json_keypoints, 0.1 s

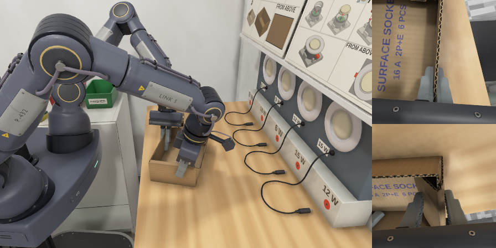R 480 -39 53, -29 13 -95, -15 -98 -9, 31. L 408 113 20, -5 -43 -90, -99 14 -1, 2. Base. Camera 538 -608 517, -7 87 -49, 100 7 -1
{"right": {"points": [515.2, -54.3, 166.7, 483.8, -13.7, 55.3, 476.2, -63.8, 50.8]}, "left": {"points": [413.9, 164.5, 128.3, 396.9, 114.5, 19.9, 418.9, 111.4, 20.2]}, "base": [0.0, 0.0, 0.000]}

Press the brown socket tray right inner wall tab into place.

{"right": {"points": [515.1, -45.0, 145.0, 481.8, -18.6, 30.9, 475.7, -59.1, 30.7]}, "left": {"points": [413.5, 165.9, 122.9, 396.2, 114.8, 15.2, 416.0, 111.9, 15.2]}}
